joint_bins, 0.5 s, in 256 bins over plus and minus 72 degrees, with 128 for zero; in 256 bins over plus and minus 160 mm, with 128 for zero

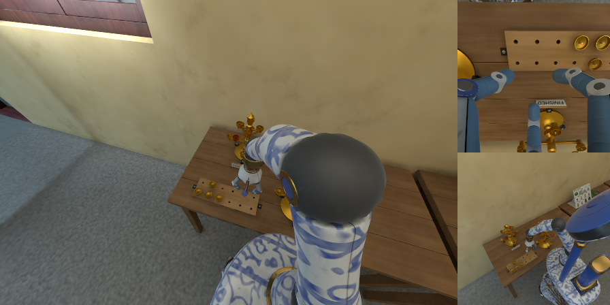R joints -64 21 -25 122 15 37 -40, 343 262 194, 2 3 -100, 36 93 4, 58, tips 0 -37 147, 32 18 146, -32 19 147. Torso joints 546. Base. Camera 8 185 829, 57 28 -78, 44 -90 0

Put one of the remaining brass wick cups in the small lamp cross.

118 157 141 106 131 124 141 103 128 128 128 128 128 128 128 128 128 128 128 128 128
